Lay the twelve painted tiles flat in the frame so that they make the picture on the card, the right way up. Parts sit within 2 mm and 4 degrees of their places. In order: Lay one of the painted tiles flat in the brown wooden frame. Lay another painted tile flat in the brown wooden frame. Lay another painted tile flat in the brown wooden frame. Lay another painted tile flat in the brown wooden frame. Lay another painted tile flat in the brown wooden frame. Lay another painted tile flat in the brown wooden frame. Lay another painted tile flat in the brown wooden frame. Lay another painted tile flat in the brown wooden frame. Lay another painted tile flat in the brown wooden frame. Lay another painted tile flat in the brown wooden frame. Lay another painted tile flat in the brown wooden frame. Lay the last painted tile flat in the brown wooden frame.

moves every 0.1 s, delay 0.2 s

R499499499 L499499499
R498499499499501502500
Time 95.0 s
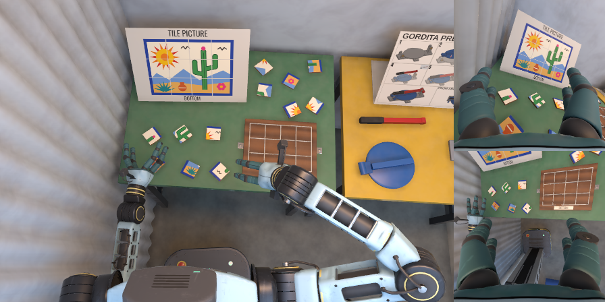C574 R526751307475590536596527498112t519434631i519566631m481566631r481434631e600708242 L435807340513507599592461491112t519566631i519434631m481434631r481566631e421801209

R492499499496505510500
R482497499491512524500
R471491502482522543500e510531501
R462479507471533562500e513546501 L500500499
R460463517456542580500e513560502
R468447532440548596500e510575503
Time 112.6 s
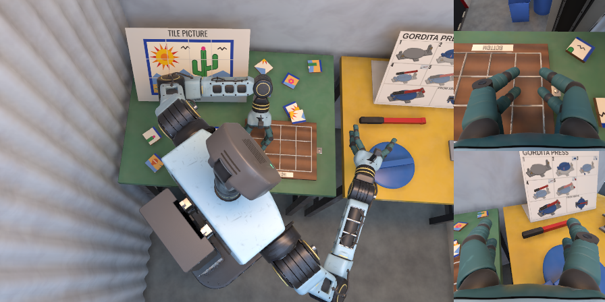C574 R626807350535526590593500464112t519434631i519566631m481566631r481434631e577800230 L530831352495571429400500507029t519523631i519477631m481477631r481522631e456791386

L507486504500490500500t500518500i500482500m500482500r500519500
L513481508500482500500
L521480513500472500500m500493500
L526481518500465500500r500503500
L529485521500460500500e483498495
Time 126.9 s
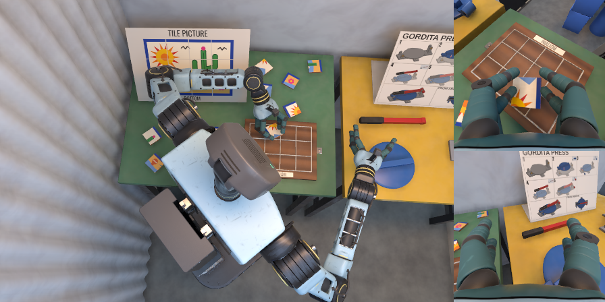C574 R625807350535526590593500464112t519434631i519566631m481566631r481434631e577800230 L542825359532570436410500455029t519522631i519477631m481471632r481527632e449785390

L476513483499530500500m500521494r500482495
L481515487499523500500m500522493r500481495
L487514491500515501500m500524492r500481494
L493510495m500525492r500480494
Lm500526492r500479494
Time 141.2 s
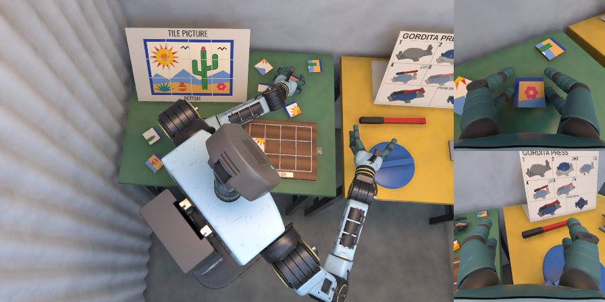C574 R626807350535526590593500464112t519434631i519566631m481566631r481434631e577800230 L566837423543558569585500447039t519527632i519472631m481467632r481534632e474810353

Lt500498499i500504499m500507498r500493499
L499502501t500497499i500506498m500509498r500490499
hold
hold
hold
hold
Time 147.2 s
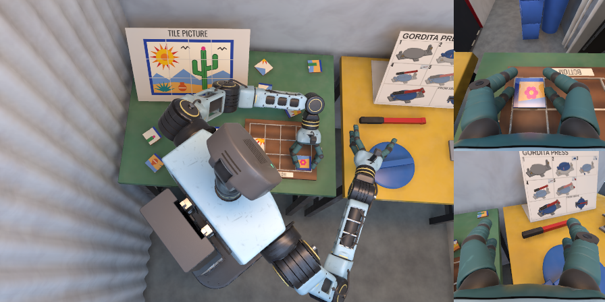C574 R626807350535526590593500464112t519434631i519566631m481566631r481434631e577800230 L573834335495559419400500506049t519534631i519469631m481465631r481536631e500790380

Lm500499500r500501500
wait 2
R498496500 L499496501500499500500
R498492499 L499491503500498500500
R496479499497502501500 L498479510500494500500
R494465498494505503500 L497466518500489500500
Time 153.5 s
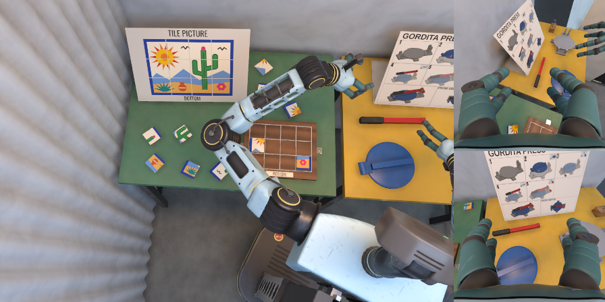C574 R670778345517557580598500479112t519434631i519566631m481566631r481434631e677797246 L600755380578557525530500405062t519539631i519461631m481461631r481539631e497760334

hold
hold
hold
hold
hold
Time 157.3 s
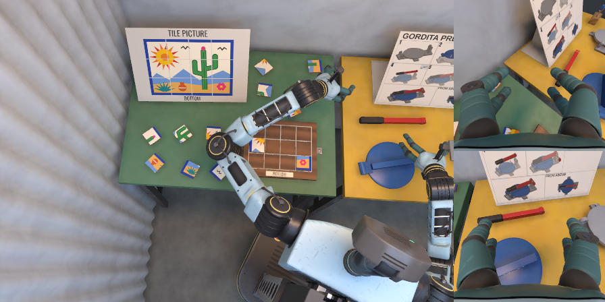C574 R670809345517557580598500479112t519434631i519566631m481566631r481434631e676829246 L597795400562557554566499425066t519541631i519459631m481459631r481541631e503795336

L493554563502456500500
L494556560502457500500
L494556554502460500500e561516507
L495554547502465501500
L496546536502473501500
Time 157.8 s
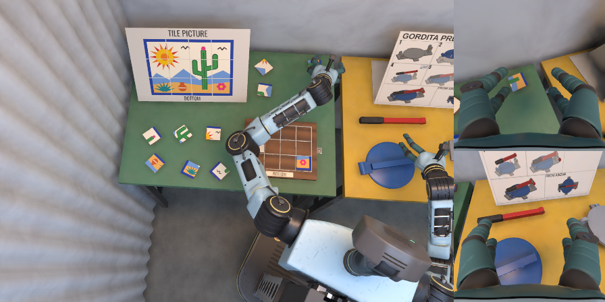C574 R670810345518557580598500479112t519434631i519566631m481566631r481434631e676829246 L593816426523557579596499473067t519542631i519459631m481458631r481542631e523804340

L497537525502481501500
L498526513502488501500
L499516506
hold
L500503500500499500500
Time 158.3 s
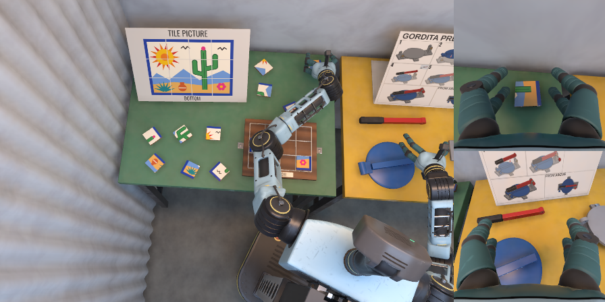C574 R670810345517557580598500479112t519434631i519566631m481566631r481434631e676829246 L591831438498556583600500503067t519542631i519459631m481458631r481542631e536806340

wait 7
L499499499
hold
hold
hold
Le507507495
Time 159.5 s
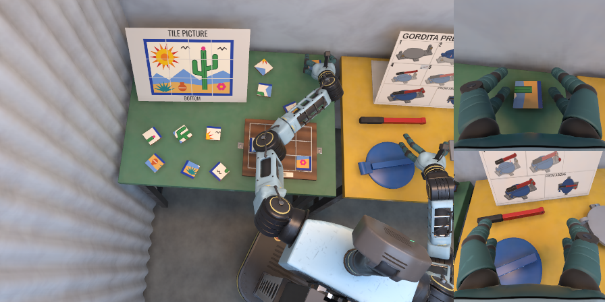C574 R670810345517557580598500479112t519434631i519566631m481566631r481434631e676829246 L591833439496556583600500505067t519542631i519459631m481458631r481542631e538806340

Le511512492
L500499499e515516489
Le514514490
hold
hold
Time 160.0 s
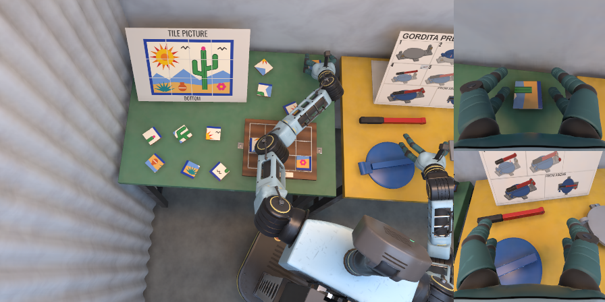C574 R670810345517557580598500479112t519434631i519566631m481566631r481434631e676829246 L591833439496556583600500505067t519542631i519459631m481458631r481542631e541810338

hold
L499499499
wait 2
L498505498
L497510498
L497513498
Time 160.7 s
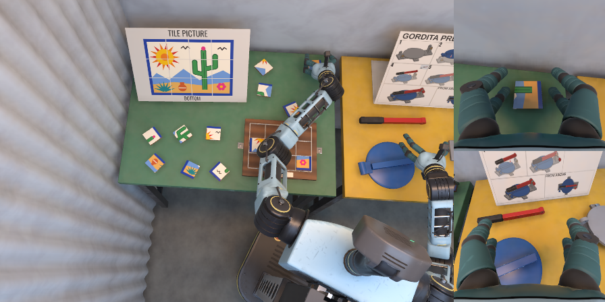C574 R670810345517557580598500479112t519434631i519566631m481566631r481434631e676829246 L591833439496556583600500505067t519542631i519459631m481458631r481542631e542811337

L498511499t500494500i500506500m500506500r500495500
L499507499t500488500i500512500m500512500r500489500
L500503500t500488500m500512500r500488500
Lt500488500i500512500m500512500r500488500
Lt500495500i500511500m500512500r500488500
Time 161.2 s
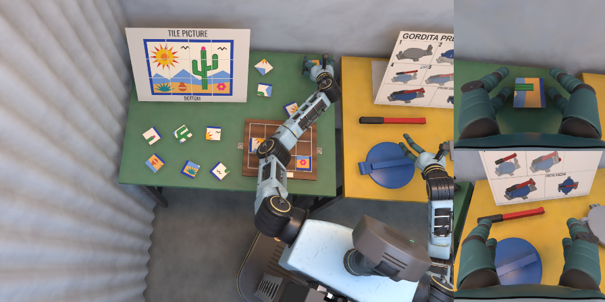C574 R670810345517557580598500479112t519434631i519566631m481566631r481434631e676829246 L590837439496556583600500505058t519537631i519463631m481462631r481539631e542813336

L499502500t500494500i500506500m500499500r500500499
Lt500499499i500501499m500502499r500498499
L499502500t500496499i500504498m500507498r500493498
Lt500496498i500506498m500509498r500490498
Lt500496499
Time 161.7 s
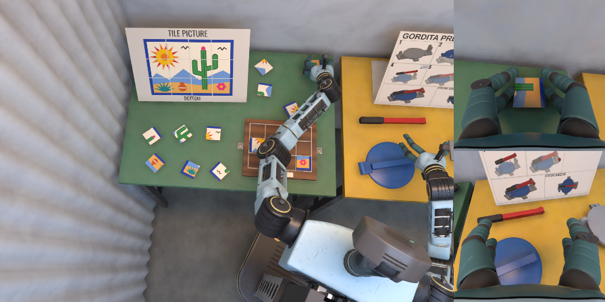C574 R670810345517557580598500479112t519434631i519566631m481566631r481434631e676829246 L591837439496556583600500505034t519525631i519475631m481467631r481534631e542812336

Lm500509499
Lr500491499
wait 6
L499498498500501500500
L498494495500503500500
L493487483500508500500
L488480468500515500500
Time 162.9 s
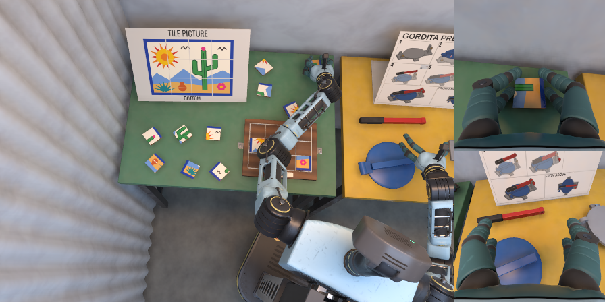C574 R670810345517557580598500479112t519434631i519566631m481566631r481434631e676829246 L590837439496556583600500505024t519521630i519481629m481467631r481533631e542813336

L481477449500524500500e429515483
L476478434500531500500e411508476
L474481424500537500500e400495470
L473484418500540500500e397477466
L474486416500541501500e398454464
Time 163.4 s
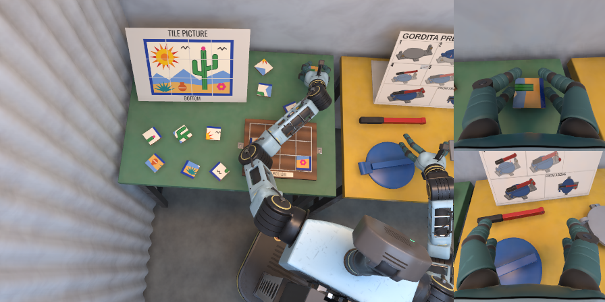C574 R670810345517557580598500479112t519434631i519566631m481566631r481434631e676829246 L585831424517556581598500480024t519521630i519481629m481467631r481533631e515817329

L475488416500540501500
L481491428499534501500
L488494442499528500500e449422480
L494496454498522500500e468443483
L495497461499519500500e481477479
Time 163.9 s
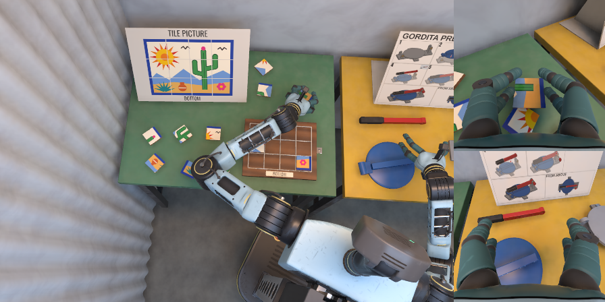C574 R669809345517557580598500479112t519434631i519566631m481566631r481434631e676829246 L575826394553555564577501436023t519521630i519481629m481467631r481533631e481795315

L494497463499518500500e486505471
L487497453499523500500e487525456
L479498440500529501500
L474499427500536500500
L472500420501539500500
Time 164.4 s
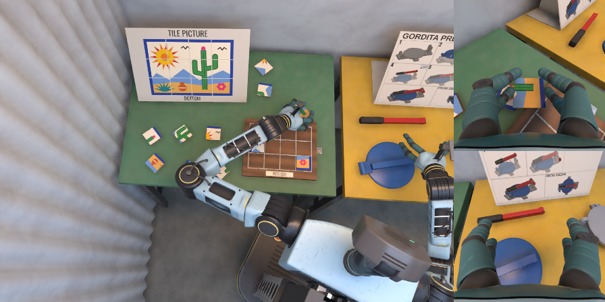C574 R670810345517557580598500479112t519434631i519566631m481566631r481434631e676829246 L572826378568556546556500417023t519521630i519481629m481467631r481533631e474795302

L474502421501539499500
L476506426500537499500e507525450
L481510439500531499500e509520463
L486513452499524499500
L491512469499516499500
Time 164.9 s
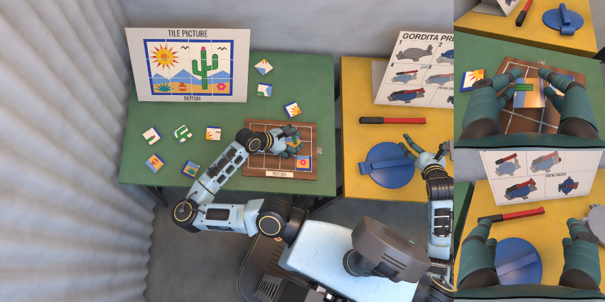C574 R670810345517557580598500479112t519434631i519566631m481566631r481434631e676829246 L563827348582557511512501401023t519521630i519481629m481467631r481533631e475807278

L495510482499510500500
hold
hold
hold
hold
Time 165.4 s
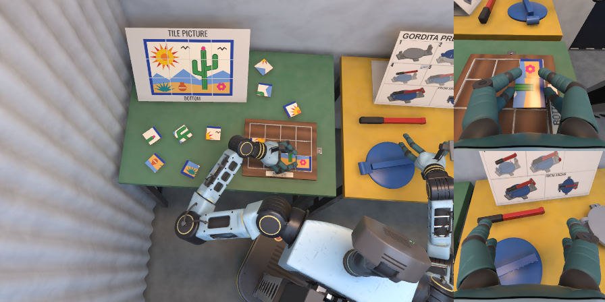C574 R670810345517557580598500479112t519434631i519566631m481566631r481434631e676829246 L560831338583556495494500400023t519521630i519481629m481467631r481533631e476808274

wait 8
L501500498
L502501497
L502504497
L501506498
L500506498
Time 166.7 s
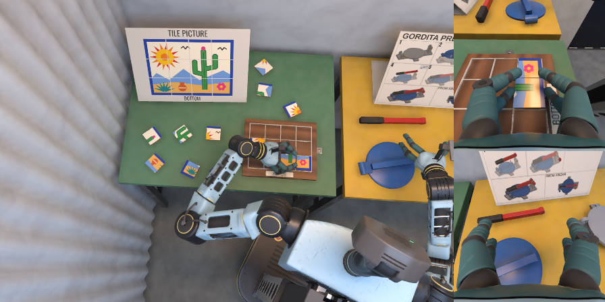C574 R670810345517557580598500479112t519434631i519566631m481566631r481434631e676829246 L560832337583556495494500400023t519521630i519481629m481467631r481533631e476808274

L500506499i500499500
Lt500505501i500495501m500505499r500495499
Lt500512502i500487502m500499500r500501500
Lt500517501i500482502m500495500r500505500
Li500484501m500494500r500506500
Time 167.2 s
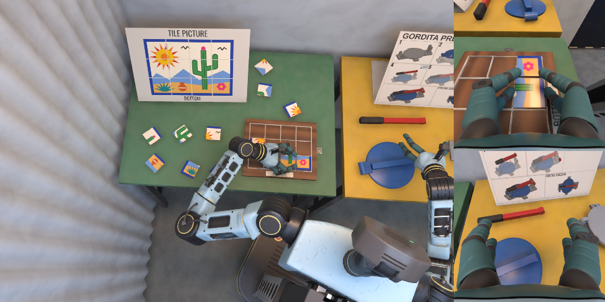C574 R670810345517557580598500479112t519434631i519566631m481566631r481434631e676829246 L560834337583556495494500400032t519525631i519477630m481467631r481534631e476809274

Lt500508500m500494500r500506500
Lm500497500r500503500
Lr500501500
hold
hold
L499497500500499500500
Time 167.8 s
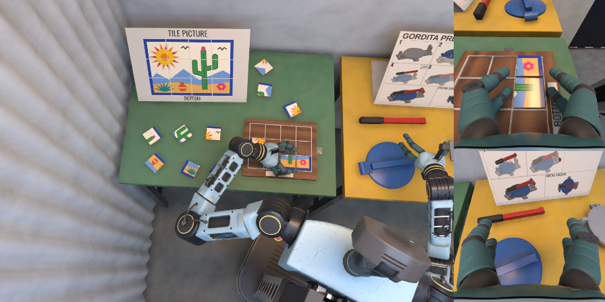C574 R670810345517557580598500479112t519434631i519566631m481566631r481434631e676829246 L560834337583556495494500400061t519539631i519462631m481461631r481539631e476809274

L495493502500497500500
L484488509500491500500e507510485
L470484516500483500500e512514476
L452482523501475500500e518518465
L437483526500468500500t500503500i500497500m500497500r500503500e523519461
L426486525500464501500e523515459
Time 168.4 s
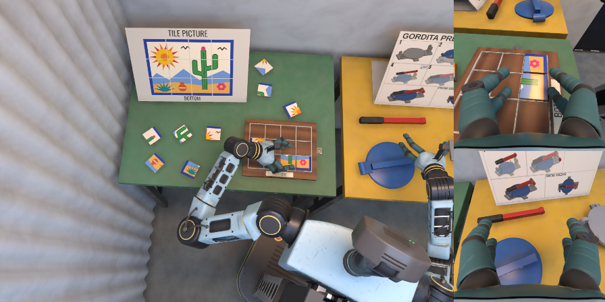C574 R670810345517557580598500479112t519434631i519566631m481566631r481434631e676829246 L553830342583556507508500400061t519539631i519462631m481461631r481539631e479812268

L419488522500462501500i500497500e526516464
L416491518500462501500r500501500e526515469
L414493514500461501500e524511473
L413494510499461501500
L412495506499460502500
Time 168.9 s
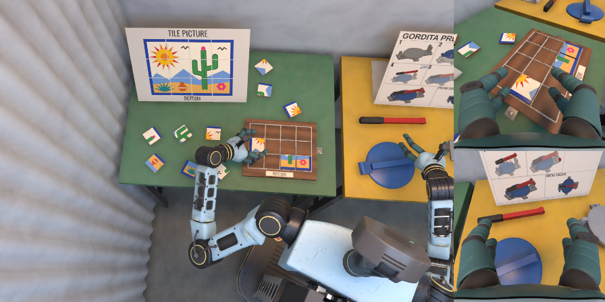C574 R670810345517557580598500479112t519434631i519566631m481566631r481434631e676829246 L522825351570556544554500416067t519541631i519459631m481458631r481542631e489818254

L411496503499459502500
L411496500499458502500
L412497497498457502500e514506489
L414498494498456501500e514509494
L418499491498455501500e513508495
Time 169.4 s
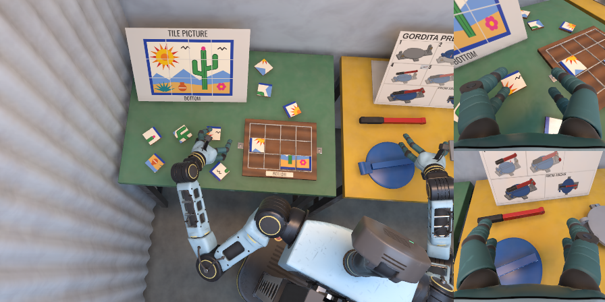C574 R670810345517557580598500479112t519434631i519566631m481566631r481434631e676829246 L487824353537559572589499455067t519542631i519459631m481458631r481542631e494818247

L422501488498454501500e510505495
L427502485497454501500
L432503483497455501500
L439504481497455501500
L446507480498455501500
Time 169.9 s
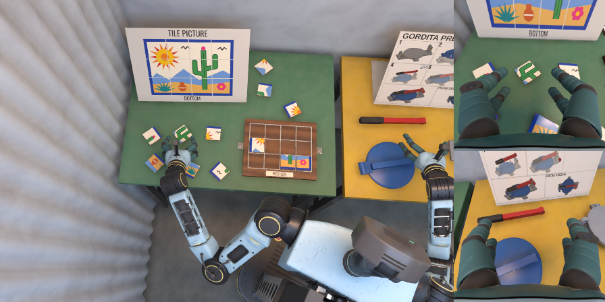C574 R670810345517557580598500479112t519434631i519566631m481566631r481434631e676829246 L456825349491562578599499512067t519542631i519459631m481458631r481542631e497820246

L454510479498457500500
L463513480498461500500
L473516482498468500500
L481518486499475500500
L489515491499484500500
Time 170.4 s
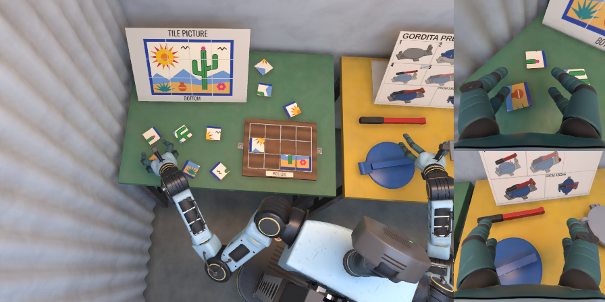C574 R670810345517557580598500479112t519434631i519566631m481566631r481434631e676829246 L439829342456565562581499558067t519542631i519459631m481458631r481542631e499823248

L495511494
L498506497
hold
L500501499500499500500
hold
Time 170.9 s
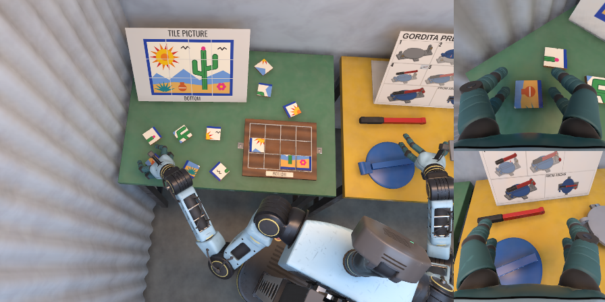C574 R670810345517557580598500479112t519434631i519566631m481566631r481434631e676829246 L435834339446566552570500572067t519542631i519459631m481458631r481542631e502826250

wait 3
L501504498
L502509497500499500500e505501496
L502512497
L501511498t500494500i500506500m500506500r500494500
L500507499t500488500i500512500m500512500r500488500
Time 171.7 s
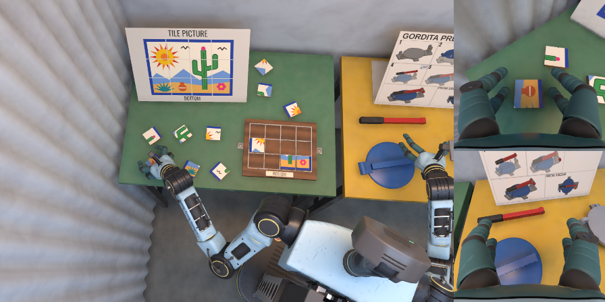C574 R670810345517557580598500479112t519434631i519566631m481566631r481434631e676829246 L435836339445566552569500573067t519542631i519459631m481458631r481542631e503827249

L499504500i500512500m500512500r500488500
Lt500488500i500512500m500512500r500488500
Lt500495500i500511500m500512500r500488500
Lt500494500i500505500m500499500r500501500
Lt500498500m500501500r500499500
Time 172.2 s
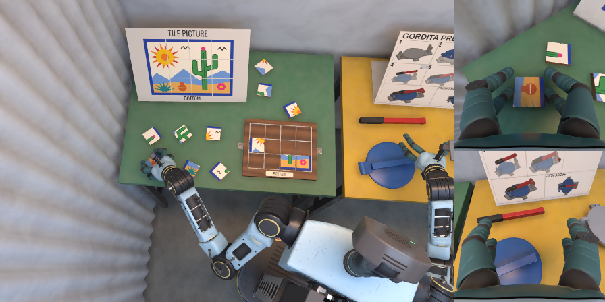C574 R670810345517557580598500479112t519434631i519566631m481566631r481434631e676829246 L435837338445566552569500573041t519528631i519471631m481466631r481533631e504827249

Lt500496499i500504499m500507499r500494499
Lt500496498i500506498m500509498r500491498
hold
Lt500498499
Lm500509499
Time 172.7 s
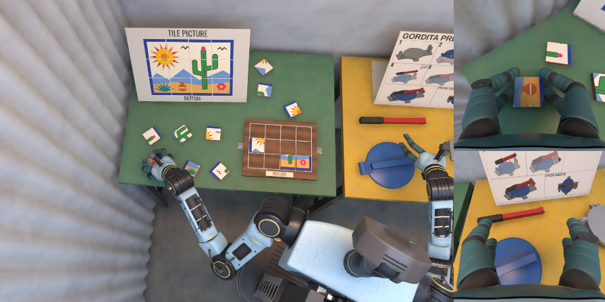C574 R670810345517557580598500479112t519434631i519566631m481566631r481434631e676829246 L435837339445566552569500573026t519522630i519480630m481467631r481533631e504827249

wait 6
L500499499500501500500
L503495499500503500500
L514489500500509500500
L527483500501517500500
L542480499501526500500
L552481499500534500500e505480468
L559483499500539500500e506480469
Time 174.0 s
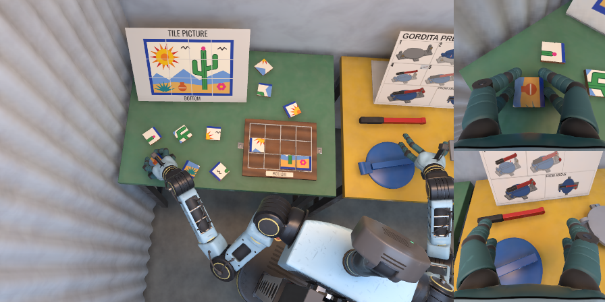C574 R670810345517557580598500479112t519434631i519566631m481566631r481434631e676829246 L440835339451566557576500565024t519521630i519481629m481467631r481533631e504825245

L563486499500541500500e509489479
L564488499501542500500e509494486
L564489499501543500500e505495491
L565490500501543499500
L565491499500543499500e497500503
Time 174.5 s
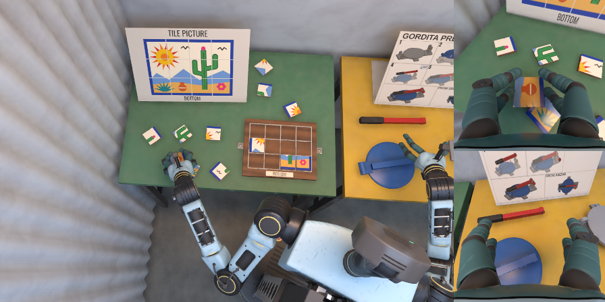C574 R670810345517557580598500479112t519434631i519566631m481566631r481434631e676829246 L463829339484566574598501520024t519521630i519481629m481467631r481533631e508820237

L564493499500543499500e495506511
L564494499500544499500e491507514
R500500499 L564495499500544499500
L565495499500544499500
L565496499500543499500
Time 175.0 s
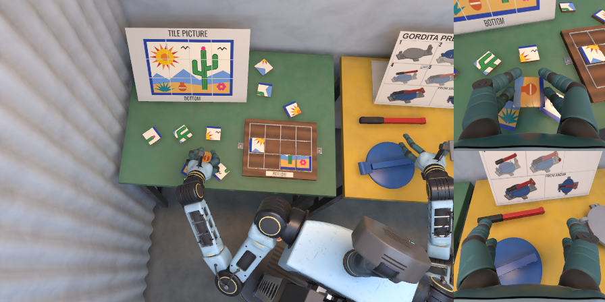C574 R670810345517557580598500479112t519434631i519566631m481566631r481434631e676829246 L489826340526566571594500465024t519521630i519481629m481467631r481533631e506821239

L565497499500543499500
L564499498500543499500
L564500498500543499500
L563502498500543500500
L563503498500542500500
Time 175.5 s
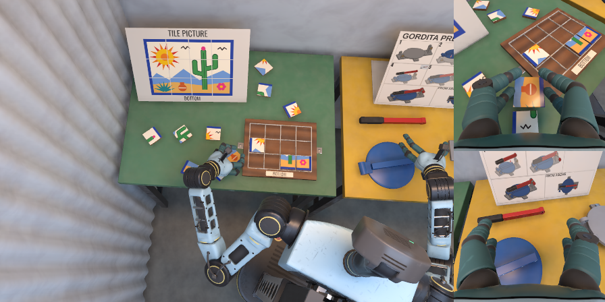C574 R670810345517557580598500479112t519434631i519566631m481566631r481434631e676829246 L515825340560565545560500420024t519521630i519481629m481467631r481533631e496821248

L559505498500540500500e471494548
L555508498500537500500e472491548
L545511497500530500500
L534513497500523499500
L521511498500515499500
